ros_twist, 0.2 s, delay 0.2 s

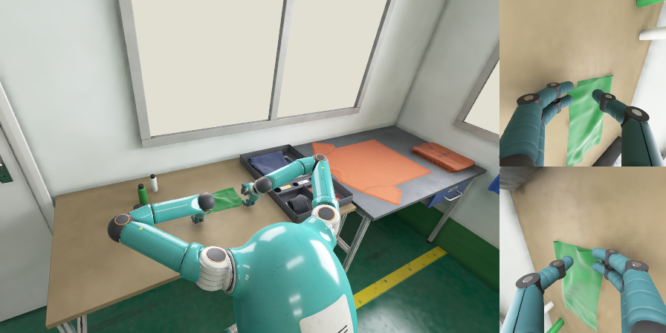R 521 -115 846, 64 1 -77, -77 0 -64, 27, tips 0 -23 145, 12 22 146, -12 22 146. L 518 154 846, 64 0 -77, 77 0 64, 27, tips 0 23 146, 12 -21 146, -12 -22 146. Base. Camera -370 435 1727, 70 -45 -55, -49 -87 8

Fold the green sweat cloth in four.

right_twist: {linear: {x: 0.008, y: 0.005, z: 0.049}, angular: {x: 0.19, y: 0.28, z: -0.36}}
right_gripper: {position: 0.032}
right_thumb: {thumb_x: 0.000, thumb_y: -0.007, thumb_z: 0.000}
right_index: {index_x: 0.000, index_y: 0.007, index_z: 0.000}
right_middle: {middle_x: 0.000, middle_y: 0.008, middle_z: 0.000}
left_twist: {linear: {x: -0.003, y: 0.028, z: 0.037}, angular: {x: -0.03, y: 0.22, z: 0.04}}
left_gripper: {position: 0.031}
left_thumb: {thumb_x: 0.000, thumb_y: 0.005, thumb_z: 0.000}
left_index: {index_x: 0.000, index_y: -0.006, index_z: 0.000}
left_middle: {middle_x: 0.000, middle_y: -0.005, middle_z: 0.000}
cmd_vel: {linear: {x: 0.000, y: 0.000}, angular: {z: 0.00}}
